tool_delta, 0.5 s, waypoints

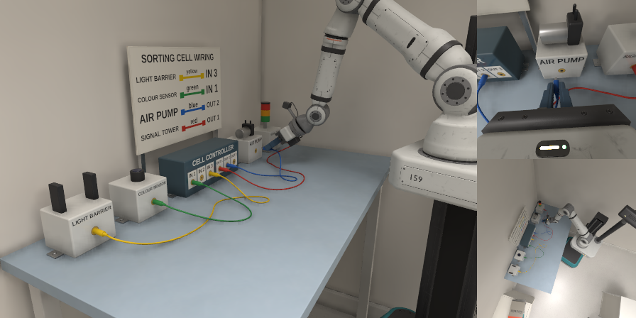R 112 339 1289, -70 61 38, 48 0 88, 11. Base. Camera 406, 0 29 96, 100 1 0

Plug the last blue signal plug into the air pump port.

R490514528497500502489 B500500500
